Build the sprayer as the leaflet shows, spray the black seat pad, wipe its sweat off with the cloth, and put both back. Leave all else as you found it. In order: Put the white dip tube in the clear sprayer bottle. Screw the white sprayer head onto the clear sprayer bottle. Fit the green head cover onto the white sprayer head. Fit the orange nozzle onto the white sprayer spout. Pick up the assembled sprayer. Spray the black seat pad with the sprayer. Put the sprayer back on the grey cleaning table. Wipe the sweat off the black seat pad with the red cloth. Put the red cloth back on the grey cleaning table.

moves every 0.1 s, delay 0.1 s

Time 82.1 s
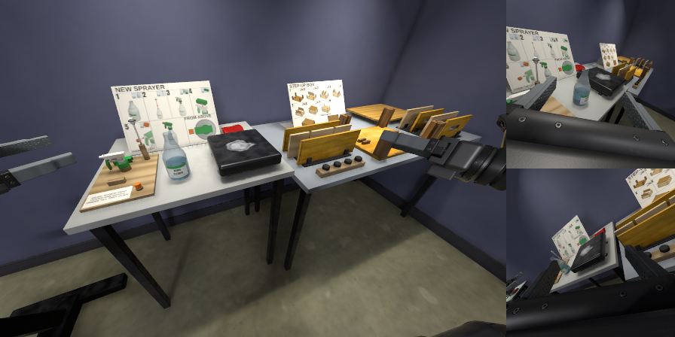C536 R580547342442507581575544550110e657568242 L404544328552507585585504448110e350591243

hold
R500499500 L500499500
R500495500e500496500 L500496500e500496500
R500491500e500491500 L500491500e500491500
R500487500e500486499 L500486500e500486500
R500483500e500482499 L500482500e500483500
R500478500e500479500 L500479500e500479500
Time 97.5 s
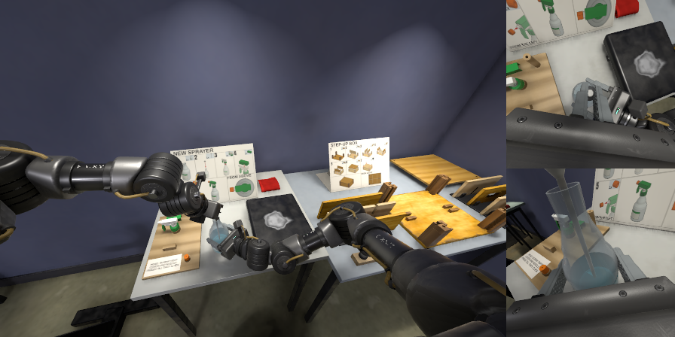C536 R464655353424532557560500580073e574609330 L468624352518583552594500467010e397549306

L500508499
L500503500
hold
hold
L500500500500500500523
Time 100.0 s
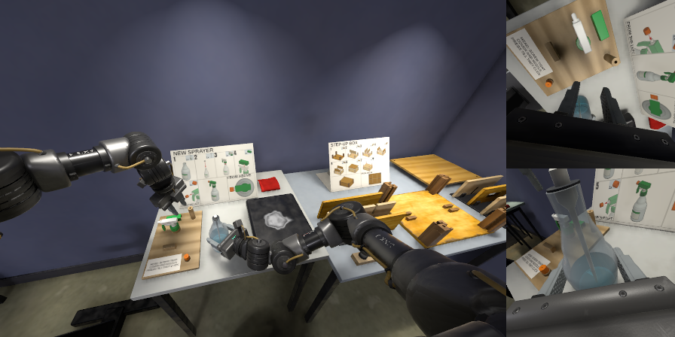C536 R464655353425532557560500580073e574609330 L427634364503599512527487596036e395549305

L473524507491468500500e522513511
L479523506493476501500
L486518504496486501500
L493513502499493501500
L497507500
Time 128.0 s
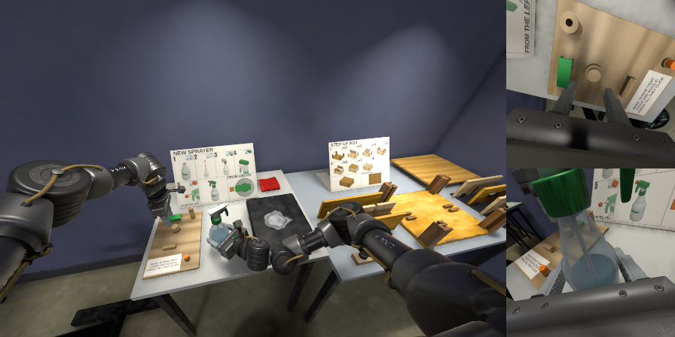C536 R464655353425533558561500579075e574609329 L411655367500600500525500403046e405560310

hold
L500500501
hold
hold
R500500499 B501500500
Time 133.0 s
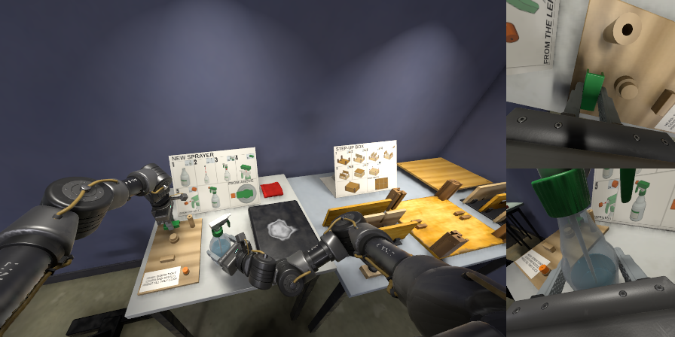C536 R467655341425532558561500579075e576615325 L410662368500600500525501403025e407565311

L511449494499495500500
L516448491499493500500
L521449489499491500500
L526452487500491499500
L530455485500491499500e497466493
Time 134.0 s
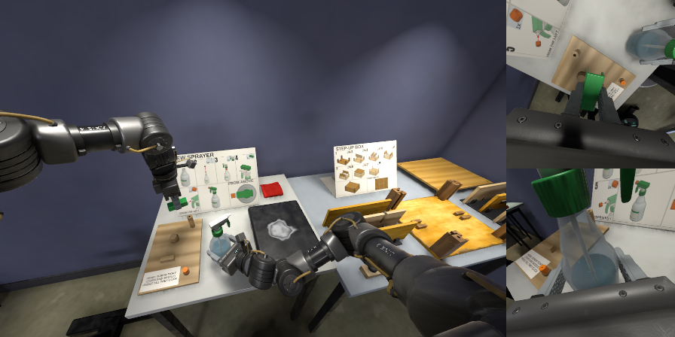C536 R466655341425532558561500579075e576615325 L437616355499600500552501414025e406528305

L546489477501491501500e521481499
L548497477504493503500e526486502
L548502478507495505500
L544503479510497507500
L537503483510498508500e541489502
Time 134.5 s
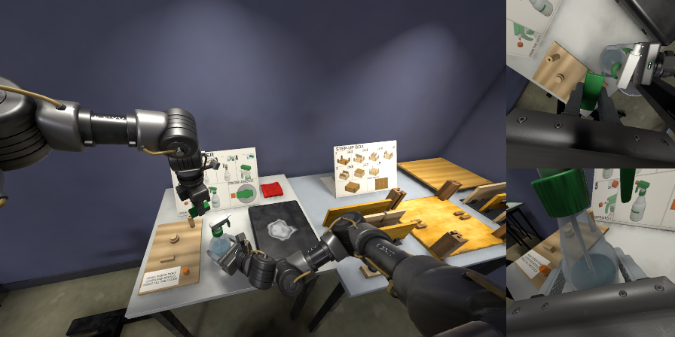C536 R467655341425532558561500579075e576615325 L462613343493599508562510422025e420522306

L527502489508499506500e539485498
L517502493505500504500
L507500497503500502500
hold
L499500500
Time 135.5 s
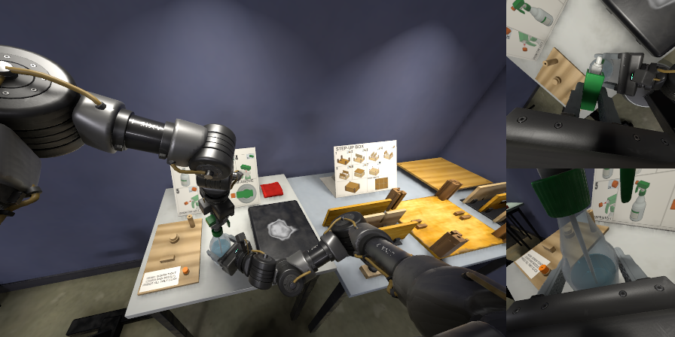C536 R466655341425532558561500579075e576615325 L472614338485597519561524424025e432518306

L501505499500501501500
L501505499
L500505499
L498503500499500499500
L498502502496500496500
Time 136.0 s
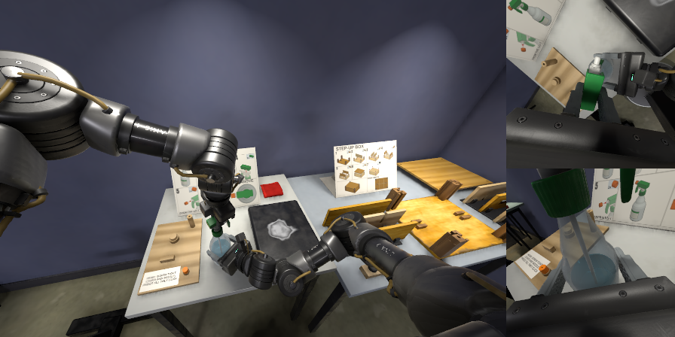C536 R466655341425532558561500579075e575615325 L472616338484597519560525424025e432519306

L498501502492500494500
L499502501490500492500
L499502501489500491500
L500503501491500492500
L501503500494500495500
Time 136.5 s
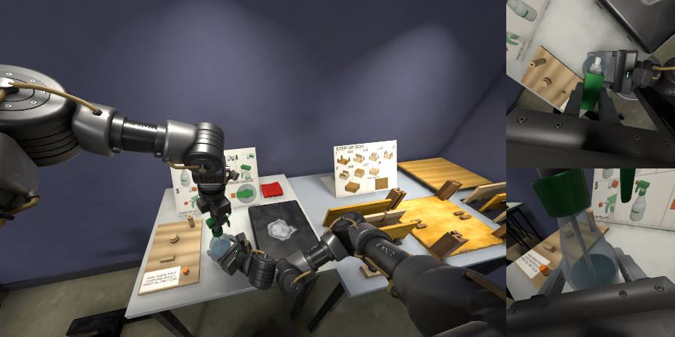C536 R467655341425532558561500579075e576615325 L471617339497600503562505422025e424524307

L502505500
L502505500
L502506500500500500500
L501506500
L500506500
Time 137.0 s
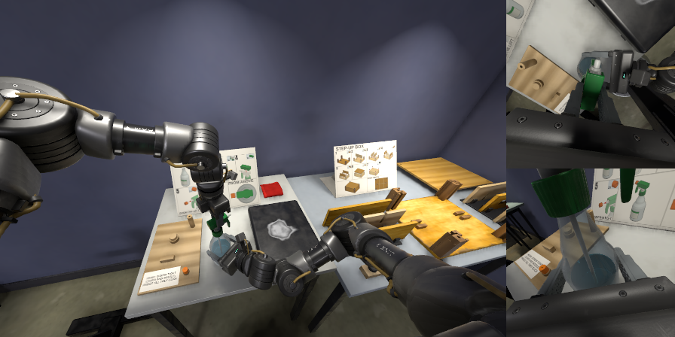C536 R467655341425532558561500579075e576615325 L472620339499600500562500422025e424526308

L500505500
L500500500
hold
hold
hold
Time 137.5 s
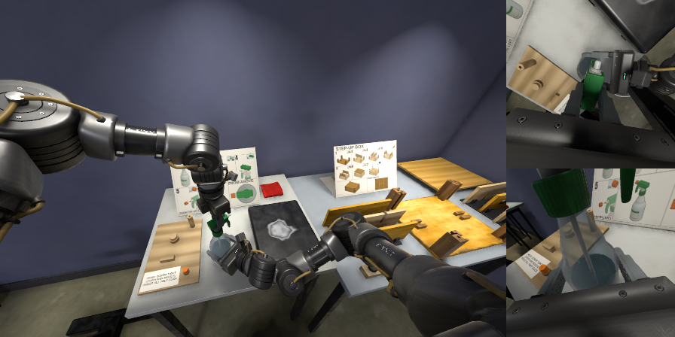C536 R467655341425532558561500579075e576615325 L472620339499600500562500422025e424526308

hold
hold
L500501499
L500503499
L500505500
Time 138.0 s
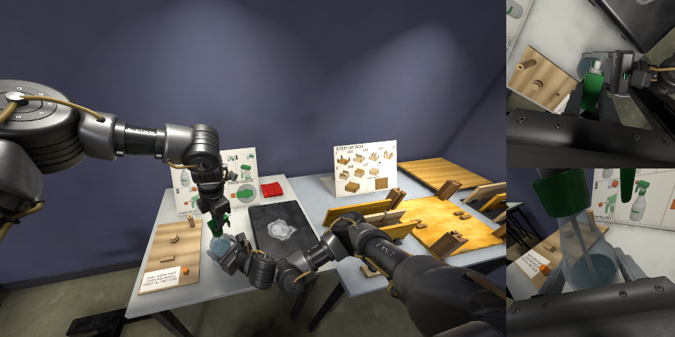C536 R467655341425532558561500579075e576615325 L472620339499600500562500422025e424526308

L500507500
L500508500
L500509500
hold
hold
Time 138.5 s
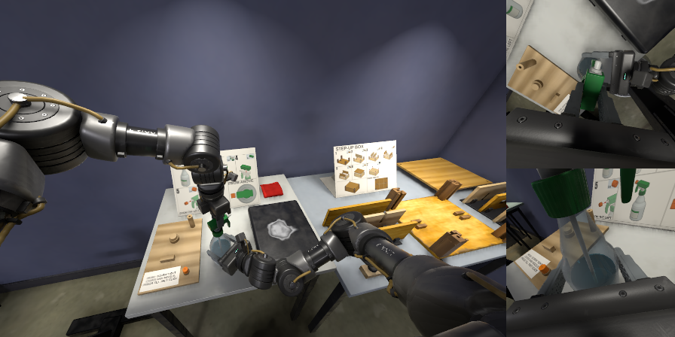C536 R467655341425532558561500579075e576615326 L472621339499600500562500422025e424527309

L500506500
L500504500
L500501500
L500498500
hold
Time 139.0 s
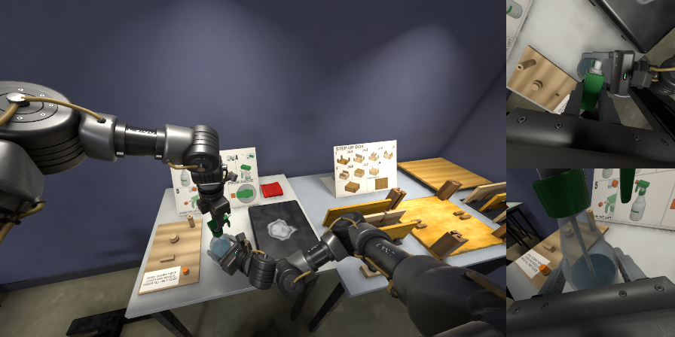C536 R467655341425532558561500579074e576615325 L472621339500600500562500422025e424526309

hold
hold
R500500500500500500535
R501500499
R505498496 L500500499
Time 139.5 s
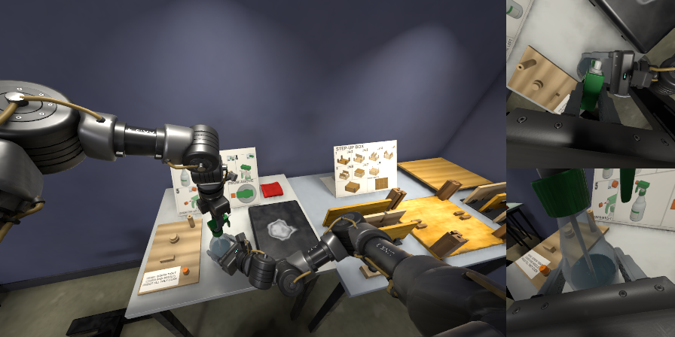C536 R467655341425532558561501579075e576615325 L472620339499600500562501422025e424526308

R511495492500500499532
R519492486
R524490480500500500485
R525489475499500498500
R520490473497500496479
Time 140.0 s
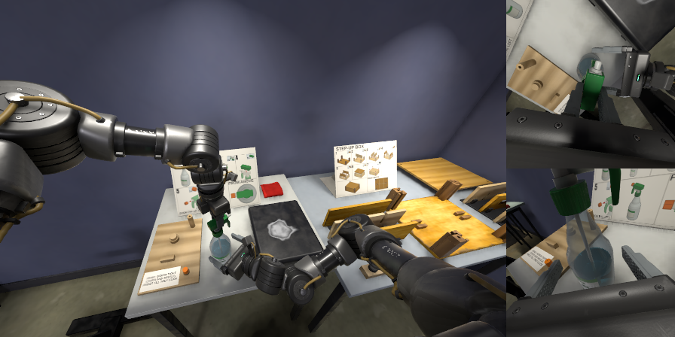C536 R474652335425533558561500579094e582616323 L472621339500600500562500422025e424526308

R509494475494499493500e500502498
R497498477492499490483e486499505
R487501481492499488500e475493512
R482503482491498488500
R486503488493499490500e480479519
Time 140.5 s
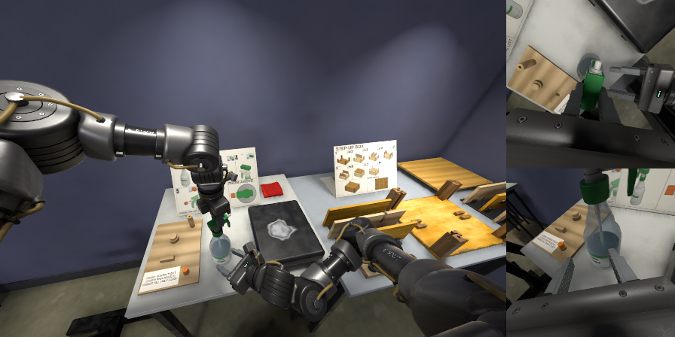C536 R476649323430549552560500580059e580617323 L472620339499600500562500422025e424526309

R494501495e499502499
Re514524480
Re517532471
Re514532468
R499500500e514539459
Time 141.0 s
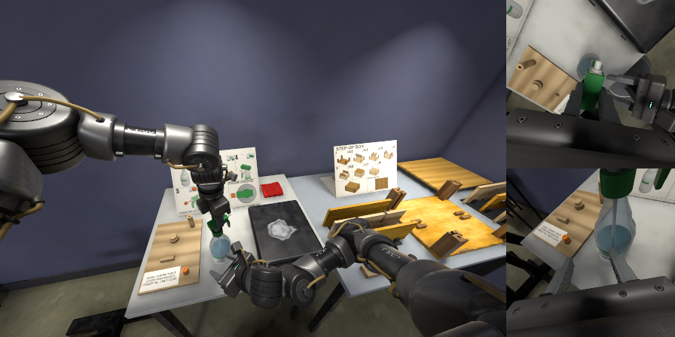C536 R473650320435558549560500580059e578618322 L472620339499600500562501422025e424526309

Re517551444
Re511541449
Re503528461
Re499527460
Re496526459
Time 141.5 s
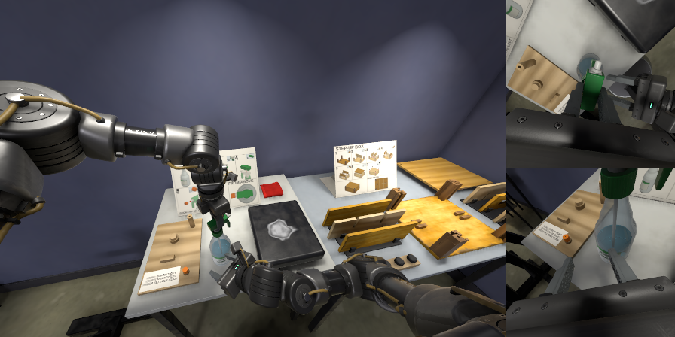C536 R473650320435558548559500580059e583636302 L472621339499600500562501422025e424526309

Re493524457
R499500500500500500489e489521458
R493501499498500497500e481513476
R484503497496500494500e464512481
R479504497494500492500e444516467
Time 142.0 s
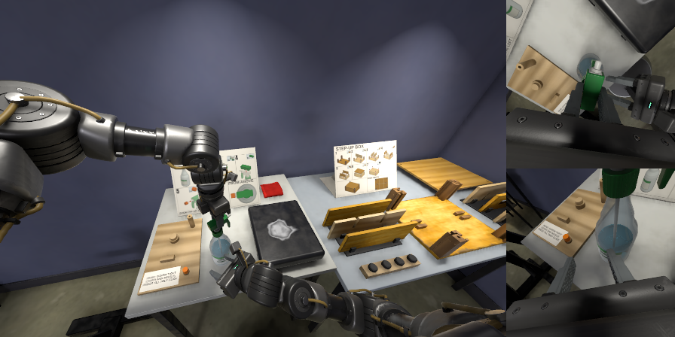C536 R471650320436561547559499581048e574648281 L472621339499600500562501422025e424526309

R482504496495500493500e441514460
R492503497497500496500e463506480
Re485499503
Re496495515
Re497494518
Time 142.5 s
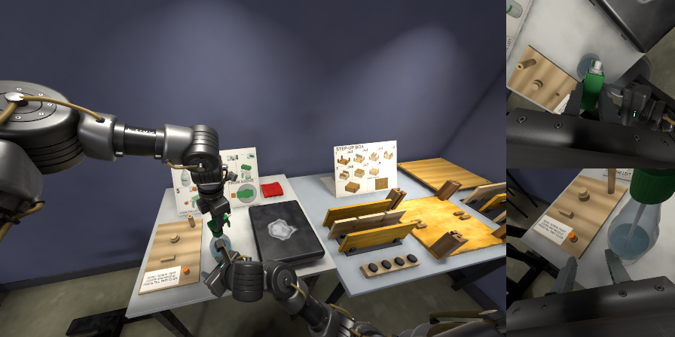C536 R465651318441568544559500581048e559650275 L472620339500600500562500422025e424526309

R499501500e497493520
Re498492523
Re499489526
Re501486530
Re504482535
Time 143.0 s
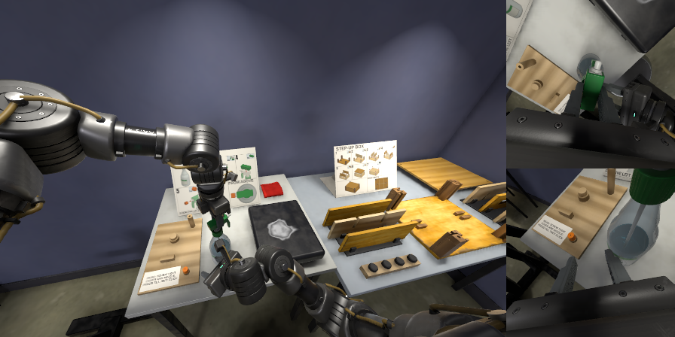C536 R465651318441568544559500581048e558647286 L472620339500600500562500422025e424526309

Re504479538
Re505475540
Re504471542
Re503467542
Re501464541
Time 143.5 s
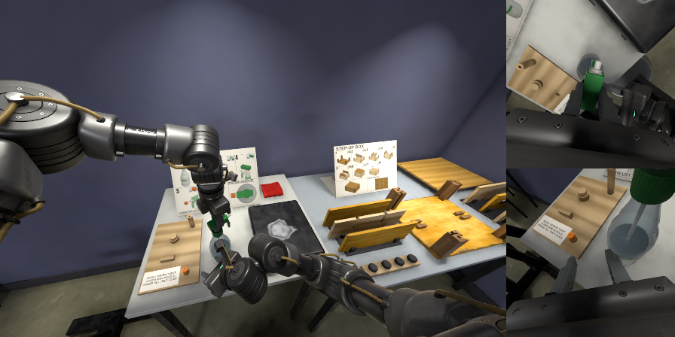C536 R465651318441568544559500581048e561632310 L472620339499600500562500422025e424526309

Re498461539
Re496459536
Re493457533
Re490454531
Re486452528
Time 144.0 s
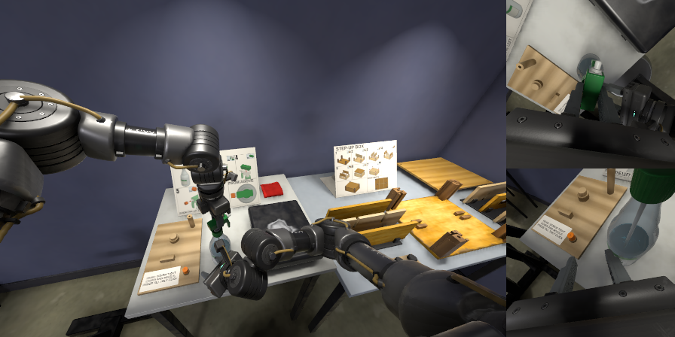C536 R465652318441568544559500580048e559611329 L472620339499600500562500422025e424526309

Re482452524
Re479451520
Re476450516
R499500500500499499488e471449513
R486504501497499495500e459459504
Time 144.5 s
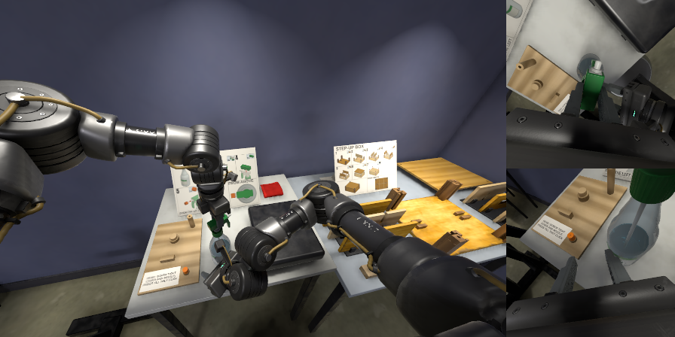C536 R465652318441568544559500581048e547586339 L472621339499600500562500422025e424526309

R467508502492499490500e449472493
R458510502490499487500e450484487
R460509502491499487500
R469506502493499490500
R480503501496500494500e476491491
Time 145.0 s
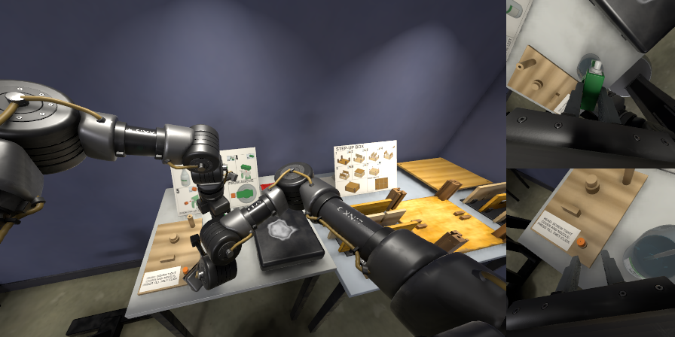C536 R449656320454582533558500582036e525577335 L472620339500600500562500422025e424526309

R490502501498500497500e486492495
hold
R500500500
hold
hold
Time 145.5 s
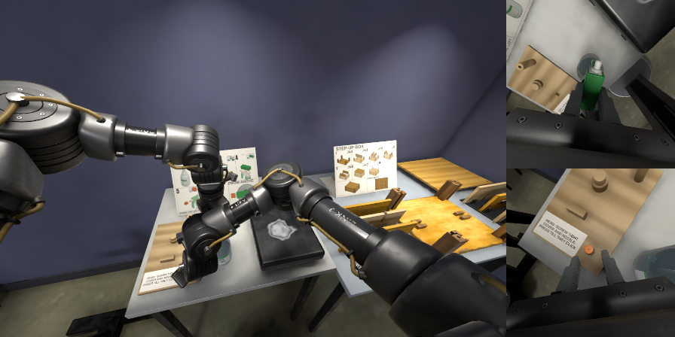C536 R445657320457585530558500582036e521575333 L472621339499600500562500422025e424526309

hold
hold
hold
hold
hold
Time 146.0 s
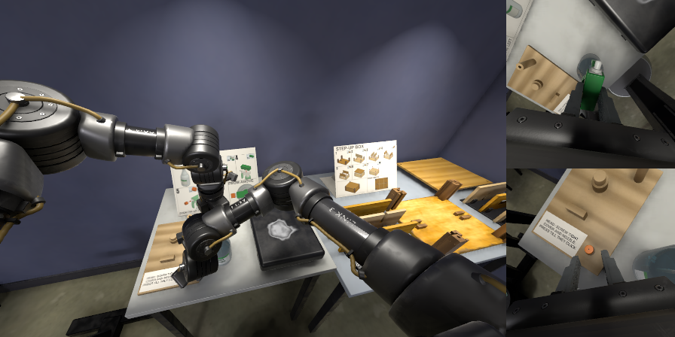C536 R445657320457585531558500582036e521575333 L472621339499600500562500422025e424526309

hold
hold
hold
hold
hold
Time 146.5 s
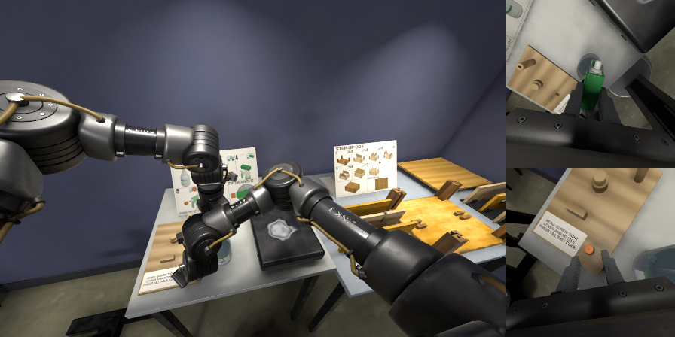C536 R445657320457585531558500582036e521575333 L472621339499600500562500422025e424526309

hold
hold
hold
hold
hold
